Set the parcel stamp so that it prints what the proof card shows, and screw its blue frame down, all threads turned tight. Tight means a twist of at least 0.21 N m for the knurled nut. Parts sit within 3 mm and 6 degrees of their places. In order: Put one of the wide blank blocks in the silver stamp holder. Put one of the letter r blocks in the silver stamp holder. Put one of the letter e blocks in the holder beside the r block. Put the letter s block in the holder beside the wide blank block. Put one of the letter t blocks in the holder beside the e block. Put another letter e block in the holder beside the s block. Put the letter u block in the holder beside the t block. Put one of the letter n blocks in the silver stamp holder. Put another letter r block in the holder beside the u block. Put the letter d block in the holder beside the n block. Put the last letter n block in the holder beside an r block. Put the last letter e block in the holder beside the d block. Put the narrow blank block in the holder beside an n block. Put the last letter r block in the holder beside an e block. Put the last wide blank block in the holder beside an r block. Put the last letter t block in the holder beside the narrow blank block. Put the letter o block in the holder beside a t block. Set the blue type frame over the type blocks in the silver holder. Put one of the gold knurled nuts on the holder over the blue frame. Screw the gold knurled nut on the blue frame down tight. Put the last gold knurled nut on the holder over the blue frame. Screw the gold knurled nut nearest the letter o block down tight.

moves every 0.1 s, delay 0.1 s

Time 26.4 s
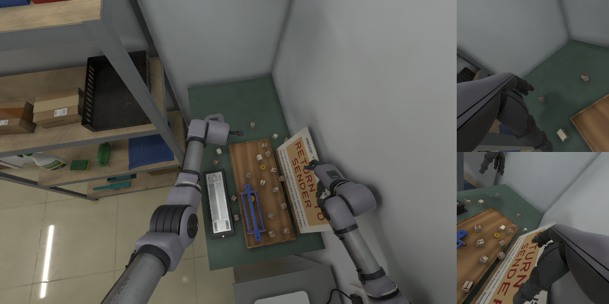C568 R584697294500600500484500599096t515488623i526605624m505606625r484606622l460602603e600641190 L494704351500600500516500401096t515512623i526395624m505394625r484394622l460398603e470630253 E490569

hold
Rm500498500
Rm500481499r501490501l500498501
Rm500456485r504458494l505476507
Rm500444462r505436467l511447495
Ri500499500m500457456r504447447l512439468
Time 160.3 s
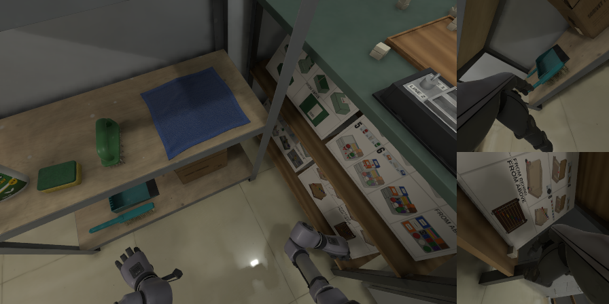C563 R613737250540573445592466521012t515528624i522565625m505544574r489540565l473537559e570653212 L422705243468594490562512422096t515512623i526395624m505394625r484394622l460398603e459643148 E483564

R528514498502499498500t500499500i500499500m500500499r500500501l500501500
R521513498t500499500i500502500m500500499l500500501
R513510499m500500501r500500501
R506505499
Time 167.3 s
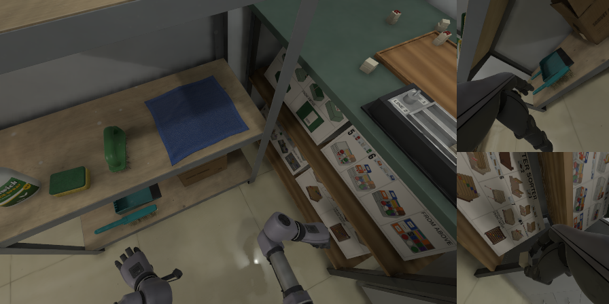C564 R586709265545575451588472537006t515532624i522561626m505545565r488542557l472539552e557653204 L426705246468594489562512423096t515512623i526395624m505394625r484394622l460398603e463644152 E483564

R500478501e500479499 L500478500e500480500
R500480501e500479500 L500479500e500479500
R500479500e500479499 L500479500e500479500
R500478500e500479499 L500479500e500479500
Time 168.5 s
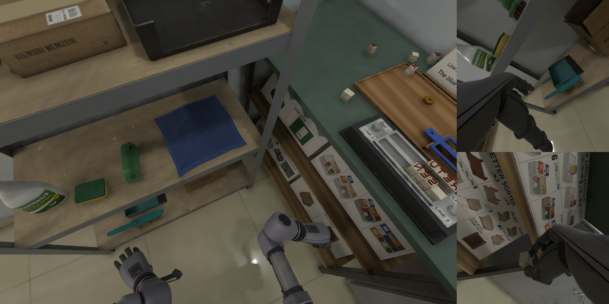C564 R584707259544575451589472537006t515532624i522561626m505545565r488542557l472539552e554651198 L423703241468594489562512422096t515512623i526395624m505394625r484394622l460398603e459643146 E483564

R500479501e500479500 L500479500e500479500
R500478501e500479500 L500479501e500479500
R500479500e500479499 L500480500e500480500
R500480500e500479499 L500480500e500480500
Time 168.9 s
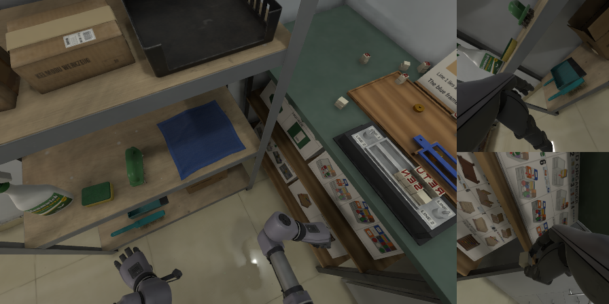C564 R582706260544575451589472537006t515532624i522561626m505545565r488542557l472539552e553649199 L422702243468594490562512422096t515512623i526395624m505394625r484394622l460398603e458641147 E483564

R500481500e500480500 L500480500e500480500
R500481500e500479500 L500480500e500480500
R500479500e500479499 L500479500e500479500
R500479500e500479499 L500479500e500479500
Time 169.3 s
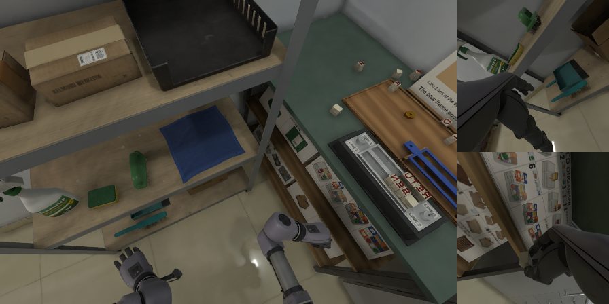C564 R582710262544575451589472536006t515532624i522561626m505545565r488542557l472539552e552654201 L421706245468594490561512422096t515512623i526395624m505394625r484394622l460398603e457646150 E483564

R500478500e500479499 L500479500e500479500
R500480500e500479500 L500480500e500480500
R500480500e500479499 L500479500e500479500
R500479500e500479499 L500479500e500479500
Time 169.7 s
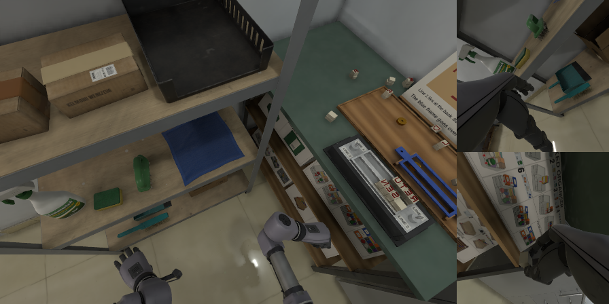C564 R586706261545575451588472537006t515532624i522561626m505545565r488542557l472539552e556649200 L425702243468594489562512423096t515512623i526395624m505394625r484394622l460398603e462641147 E483564

R500479500e500479499 L500479500e500479500
R500480500e500479500 L500480500e500479500
R500479500e500479499 L500479500e500480500
R500479500e500479499 L500479500e500480500
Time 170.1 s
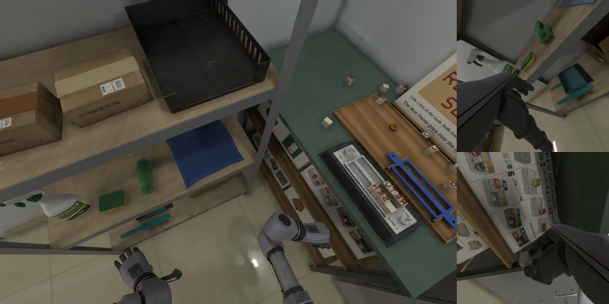C563 R586705260544575451589472537006t515532624i522561626m505545565r488542557l472539552e556648199 L426701242468594490562512422096t515512623i526395624m505394625r484394622l460398603e462640147 E483564

R500480500e500480500 L500480500e500480500
R500481500e500480500 L500481500e500480500
R500479500e500479500 L500480500e500479500
R500479500e500479500 L500479500e500479500
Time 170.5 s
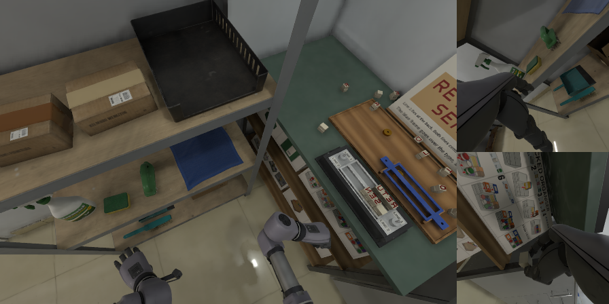C563 R586705261544575451589472536006t515532624i522561626m505545565r488542557l472539552e556649200 L426701244468594490561512422096t515512623i526395624m505394625r484394622l460398603e461641148 E483564

R500479500e500479500 L500479500e500479500
R500481500e500479500 L500481500e500479501
R500484500e500480501 L500484500e501480501
R500486501e500481502 L500486500e501482501
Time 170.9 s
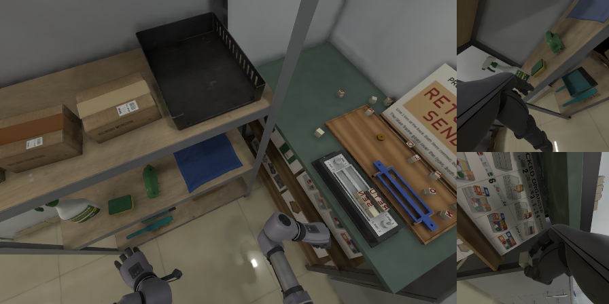C563 R583708258544575451589472537006t515532624i522561626m505545565r488542557l472539552e553652197 L422704240468594489562512422096t515512623i526395624m505394625r484394622l460398603e458643145 E483564

R500490500e500487501 L500490500e500487501
R500494500e500493499 L500494500e500493500
hold
hold
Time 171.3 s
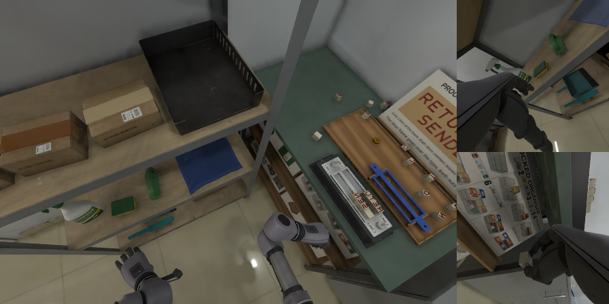C564 R587710260544575451589472537006t515532624i522561626m505545565r488542557l472539552e557651200 L426706242468594490562512422096t515512623i526395624m505394625r484394622l460398603e463643147 E483564

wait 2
R500498500 L500498500
R500496500e500496499 L500496500e500496500
R500491500e500491499 L500492500e500491500
R500487500e500486499 L500487500e500486500
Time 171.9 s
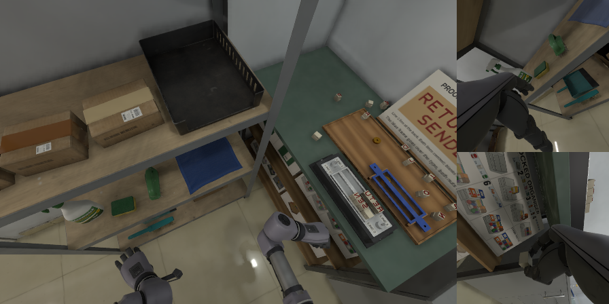C564 R587709260544575451589471537006t515532624i522561626m505545565r488542557l472539552e557651200 L426705242468594490562512422096t515512623i526395624m505394625r484394622l460398603e463642147 E483564

R500482500e500482499 L500482500e500482500
R500478500e500479499 L500477500e500479500
R500475500e500478498 L500474500e499479499
R500474500e500478498 L500474500e499479499
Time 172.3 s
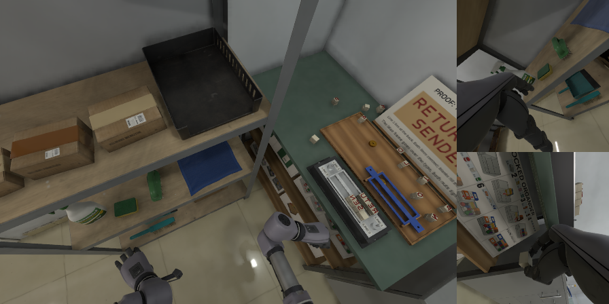C564 R583709258544575451589472537006t515532624i522561626m505545565r488542557l472539552e553650197 L423705240468594490562512422096t515512623i526395624m505394625r484394622l460398603e459642145 E483564

R500477500e500479499 L500478500e500479500
R500480500e500479500 L500480500e500480500
R500480500e500479500 L500479501e500479500
R500479500e500479499 L500479500e500479500
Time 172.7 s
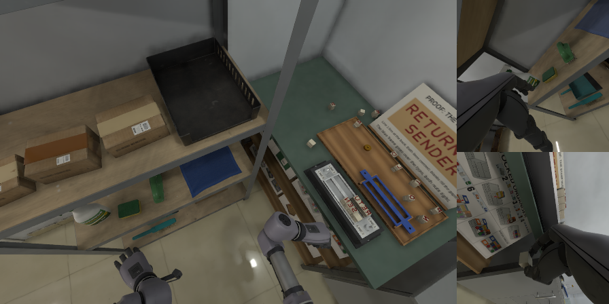C563 R584705259544575451589472537006t515532624i522561626m505545565r488542557l472539552e554648199 L423701242468594489562512422096t515512623i526395624m505394625r484394622l460398603e459640146 E483564

R500479500e500479500 L500480500e500479500
R500479500e500479500 L500479500e500479500
R500478500e500479499 L500478500e500479500
R500479501e500479500 L500479500e500480500
